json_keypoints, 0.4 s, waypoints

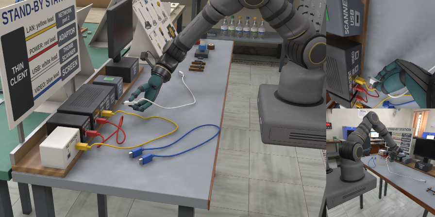R 562 146 58, 56 83 -9, -9 -4 -100, 4, tips 13 30 104, 17 47 105, 3 46 105. Base. Camera 301 1201 552, 14 -89 -43, -99 -16 2
{"arm": {"points": [494.8, 47.4, 68.8, 562.9, 146.9, 70.3, 560.8, 145.9, 46.6], "thumb": [12.8, 30.2, 104.1], "index": [17.1, 46.8, 104.6], "middle": [2.9, 46.2, 105.0]}, "base": [0.0, 0.0, 0.000]}

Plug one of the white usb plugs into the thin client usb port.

{"arm": {"points": [497.9, 46.7, 60.8, 564.8, 146.8, 63.0, 563.3, 146.3, 43.1], "thumb": [11.8, 40.2, 100.1], "index": [17.1, 39.9, 101.6], "middle": [3.9, 42.2, 103.0]}, "base": [0.0, -0.1, 0.000]}
